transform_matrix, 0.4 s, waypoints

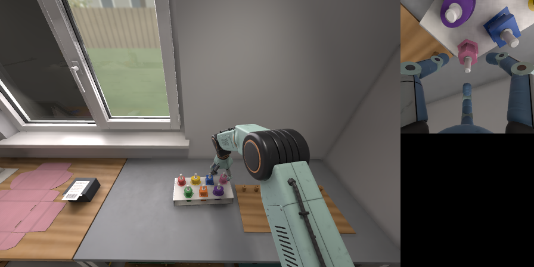R 615 103 136, 12 -13 -98, 90 43 5, 70, tips 0 -42 146, 38 21 147, -37 21 146. Base. Camera 57 213 799, 81 3 -58, 4 -100 0
matrix: -0.412 0.904 0.118 0.615 0.895 0.425 -0.135 0.103 -0.172 0.050 -0.984 0.136; gripper: 0.070; thumb: 0.000 -0.042 0.146; index: 0.038 0.021 0.147; middle: -0.037 0.021 0.146
base: 0.000 0.000 0.000

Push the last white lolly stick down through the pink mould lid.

matrix: -0.420 0.907 0.040 0.586 0.905 0.422 -0.047 0.123 -0.060 0.016 -0.998 0.222; index: 0.037 0.021 0.146; middle: -0.038 0.021 0.146
